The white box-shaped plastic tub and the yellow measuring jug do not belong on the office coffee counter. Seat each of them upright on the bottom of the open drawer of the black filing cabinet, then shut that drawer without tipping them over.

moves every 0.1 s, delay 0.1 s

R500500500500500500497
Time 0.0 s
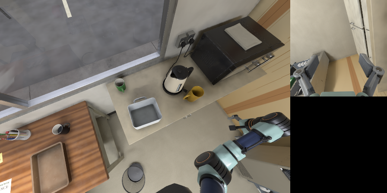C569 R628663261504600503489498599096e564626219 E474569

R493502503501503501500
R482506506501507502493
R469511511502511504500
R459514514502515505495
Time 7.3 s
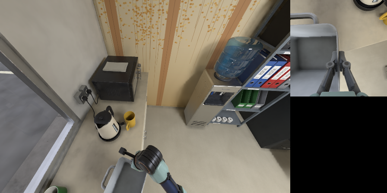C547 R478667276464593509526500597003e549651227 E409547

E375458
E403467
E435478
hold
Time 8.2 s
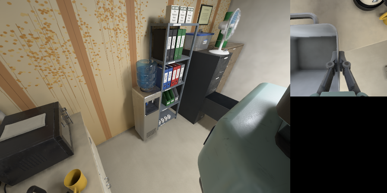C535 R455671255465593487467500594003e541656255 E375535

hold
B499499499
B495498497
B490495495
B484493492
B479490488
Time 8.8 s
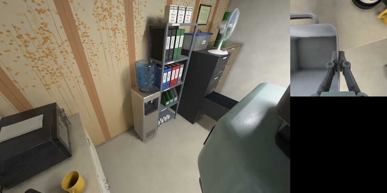C535 R455671255465593487467500594003e541656255 E375535

B473488485
B468485483
B463483480
B458480477
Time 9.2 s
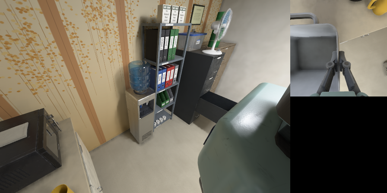C535 R455671255465593487467501594003e541656255 E375535

B454479475
B449477472
B446476471
B443474469
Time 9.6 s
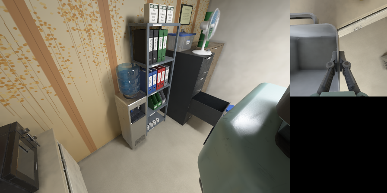C535 R455671255465593487467501594003e541656255 E375535

B439473467
B436472465
B435471465
R500499500500500500500 B433470463
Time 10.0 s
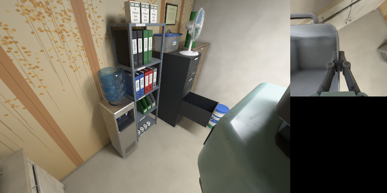C535 R455671255465593487467501594003e539656252 E375535

B431469463
B431469462
B429468461
B430469462
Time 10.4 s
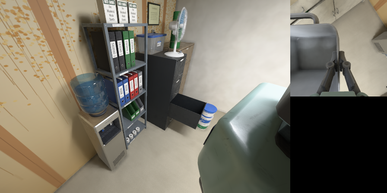C535 R455671255465593488467500594003e539656252 E375535

B431470463
B430470463
B433471464
B433470463
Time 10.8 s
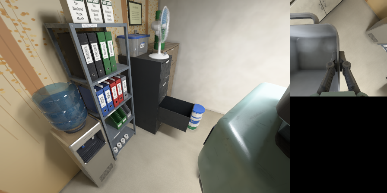C535 R455671255464593487467500594003e539656252 E375535

B436471465
B439472467
B442474468
B447476471
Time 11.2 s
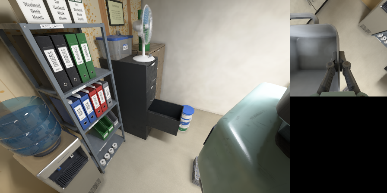C535 R455671255465593488466500594003e540656252 E375535

B451478473
B454479475
B457481477
B463483480
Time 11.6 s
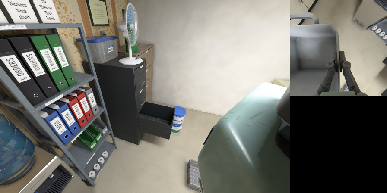C535 R455671255465593488467500594003e541656255 E375535

B468485482
B474488486
B479490489
B484492491
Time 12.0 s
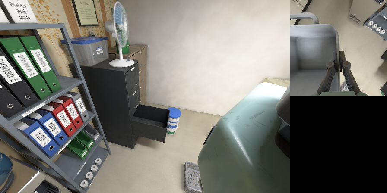C535 R455671255465593488467500594003e541656254 E375535

B490495494
hold
hold
hold
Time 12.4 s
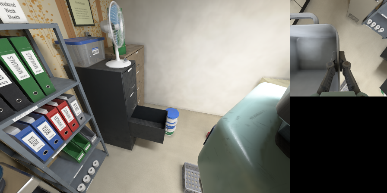C535 R455671255464593488466500594003e541656255 E375535

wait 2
E505502
E522510
E550523
E584538
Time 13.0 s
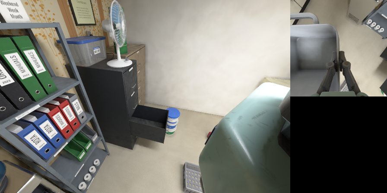C536 R455671256464593488469500595003e542656254 E376536

E615552
E639562
E654569
E658571
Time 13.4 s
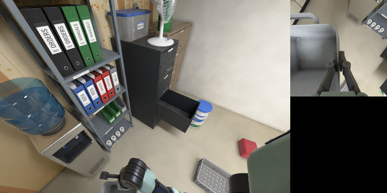C547 R470667272463593504509500600003e549651236 E400546

E650567
E630559
E603547
E568531
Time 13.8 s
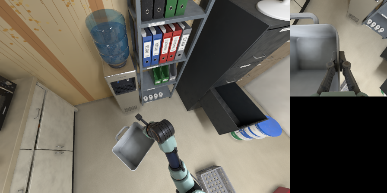C563 R501662283472593525566500575003e543646207 E436563

hold
hold
hold
hold
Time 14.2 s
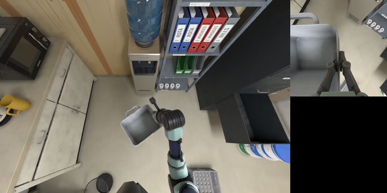C569 R512660283478593531582500558003e536644199 E450569

hold
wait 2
B499498499
B497494496
B493487492
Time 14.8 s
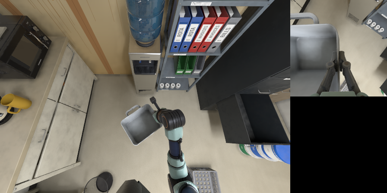C569 R512660283479593531582500557003e536644199 E450569

B489479488
B485472484
B482466480
B479461476
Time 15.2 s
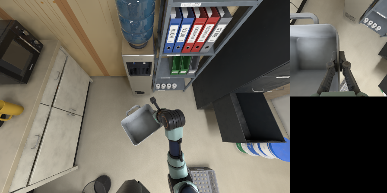C569 R512660283479593531582500557003e536644199 E450569

B475455472
B473451470
B471447468
B468443465
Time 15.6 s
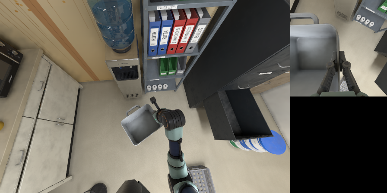C569 R512660283478593531582500557003e533644198 E450569

B466440464
B465438462
B464436461
B464436461
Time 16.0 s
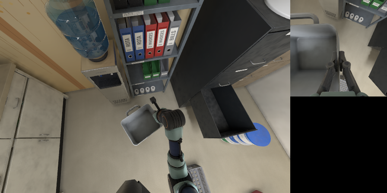C569 R513660283479593531582500557003e533644198 E450569

B463434460
B464436461
B465438462
B466439463
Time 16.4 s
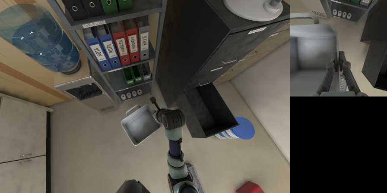C569 R512660283478593531582500557003e533644198 E450569

B467441464
B469445466
B472449469
B475453472
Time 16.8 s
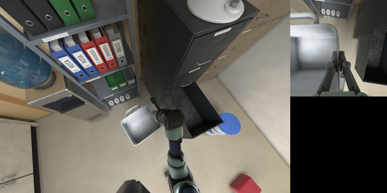C569 R513660283478593531582500557003e533644198 E450569

B477458474
B480464478
B483470481
B487476486
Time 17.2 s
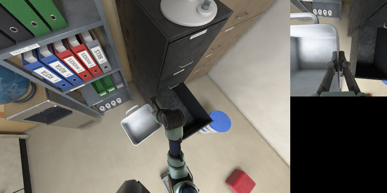C569 R512660283479593531582500557003e534644198 E450569

B491483490
B495489494
hold
hold
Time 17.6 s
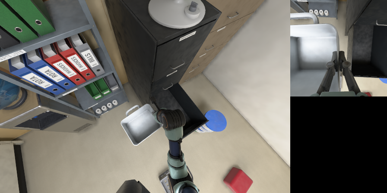C569 R513660283479593531582500557003e536644199 E450569

hold
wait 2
R500500500
R500502500e500503500
R500507500e500508500
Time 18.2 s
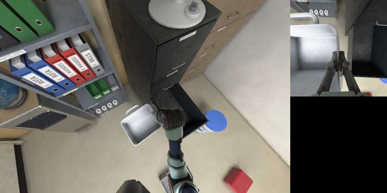C569 R512660283479593531582500557003e536644199 E450569

R500513500e500515501
R500518500e500520501
R500521500e500522500
R500526500e500522498
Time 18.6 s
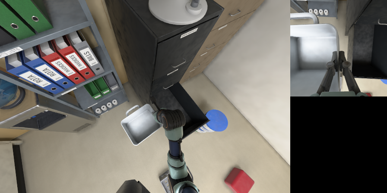C569 R512660283479593531582500557003e536645199 E450569

R500526500e500522498
R500522499e500521499
R500519500e500521500
R500518500e500521501
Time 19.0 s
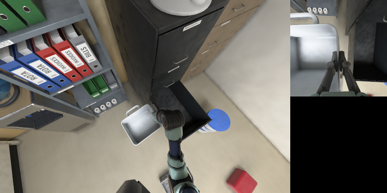C569 R513662283479593531582500557003e536644198 E450569

R500519500e500521501
R499521500e500522500
R499521500e500522501
R500521500e500521501
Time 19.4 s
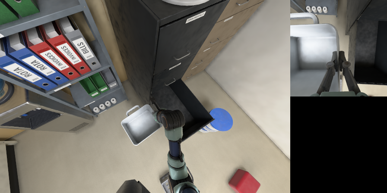C569 R512662283479593531582500557003e536644198 E450569

R500519500e500521501
R500519500e500521501
R500519500e500521501
R500521500e500521500
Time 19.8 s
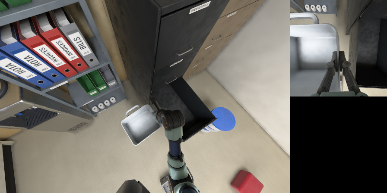C569 R512662283479593531582500557003e536644198 E450569

R500519500e500521501
R500519500e500521501
R500519500e500521501
R500520500e500521501
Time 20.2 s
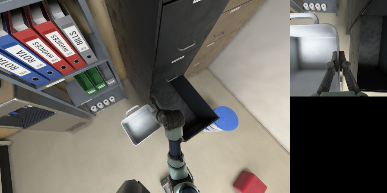C569 R513661283479593531582500557003e536644198 E450569

R500519500e500521501
R500520500e500521501
R500519500e500521501
R499516500e500521503
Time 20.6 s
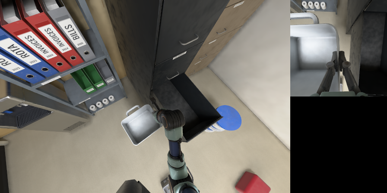C569 R513661283479593531582500557003e536644198 E450569

R499511500e499518504
R500506500e500511502
hold
hold
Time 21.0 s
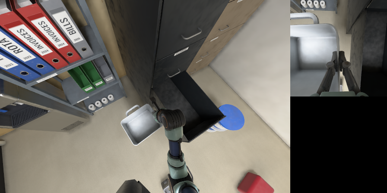C569 R512660283479593531582500557003e536644199 E450569

hold
hold
hold
R512499501499504501500
R525500502499509501500
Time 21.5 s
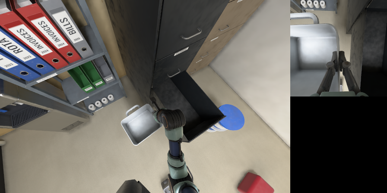C569 R513660283479593531582500557003e536644199 E450569

R539500504500514500500
R547500505500518500500
R552500505500519500500
R552500505499519500500
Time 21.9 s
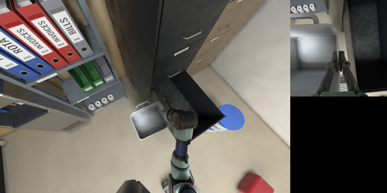C569 R530660284485592535592501539003e535644198 E450569

R553500504499520499500
R553500505499520499500
R552500505500520500500
R552499505500519500500
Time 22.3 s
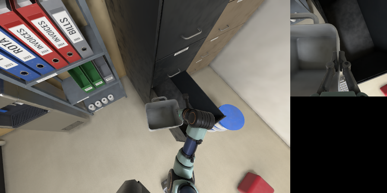C569 R549660286494593537599500515003e535644200 E450569

R553499505500519500500
R553500505499520500500
R552500504499520500500
R552500504500519500500
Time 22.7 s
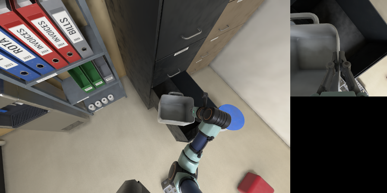C569 R573661288506593536599500484003e538644207 E450569

R551501504500519500500
R548504504500519500500
R541510503500519500500
R535517502500519500500
